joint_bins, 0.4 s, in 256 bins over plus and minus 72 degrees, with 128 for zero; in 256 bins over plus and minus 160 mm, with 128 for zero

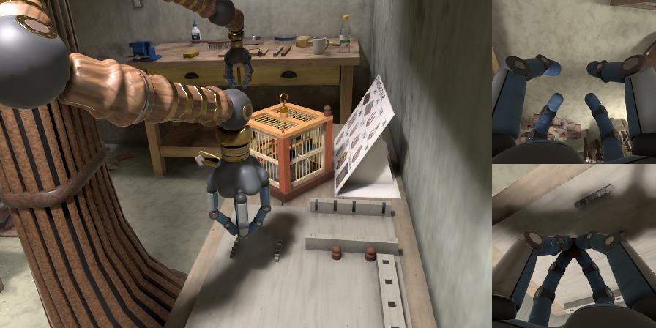R joints 69 78 -125 121 59 -68 51, 481 -321 119, 0 -1 -100, 98 19 0, 15, tips 0 -17 177, 17 0 178, 0 17 178, -17 0 178. L joints 41 64 85 51 -66 -77 38, 368 940 107, -1 0 -100, 67 -74 -1, 60, tips 0 40 179, 40 0 179, 0 -40 178, -40 0 178. Torso joints 495. Camera 584 -1123 673, -9 89 -44, 100 7 -7

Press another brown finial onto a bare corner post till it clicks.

113 126 141 131 134 116 146 1 128 128 128 128 128 128 128 128 128 128 128 128 128 128 128 128 128 128 128 78 128 128 128 128 128 128 128 128 128 128 128 128 128
